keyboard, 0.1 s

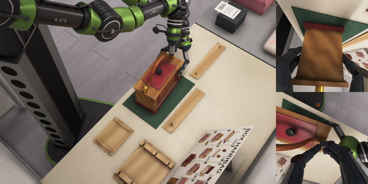R 103 1059 816, 1 100 1, 18 -1 98, 0, tips 0 -10 146, 12 4 145, -12 11 147. L 101 1168 818, -44 59 -68, 84 0 -55, 94, tips 0 56 145, 12 -56 146, -12 -55 147. Base. Camera 2039, -4 86 50, 100 4 0

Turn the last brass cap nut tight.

R> x1 thumb 0 0 -2 index 0 3 0 L> x14 thumb 0 1 -1 index 0 -2 -1 middle 0 -2 -1
